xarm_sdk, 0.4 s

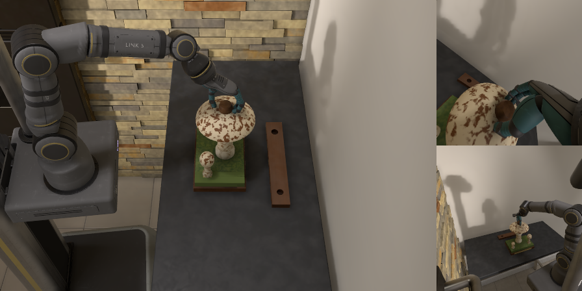R 490 45 242, -1 0 -100, 94 -34 -1, 43, tips 12 11 104, 20 66 105, 5 66 105. Base. Camera 383 -779 1134, 7 61 -79, 99 -11 0
arm.set_servo_cartesian([489.5, 44.8, 241.7, -179.5, 0.3, 70.3])
arm.set_gripper_position(452)
arm.move_thumb(12.1, 10.8, 103.9)
arm.move_index(20.0, 66.3, 105.2)
arm.move_middle(5.0, 66.2, 104.8)
base.move(0.0, 0.0, 0.0)

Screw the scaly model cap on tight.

arm.set_servo_cartesian([490.5, 43.6, 242.6, -179.9, -0.1, 115.3])
arm.set_gripper_position(436)
arm.move_thumb(12.4, 11.7, 104.7)
arm.move_index(20.0, 66.4, 105.2)
arm.move_middle(5.1, 65.8, 104.6)
base.move(0.0, -0.1, 0.0)
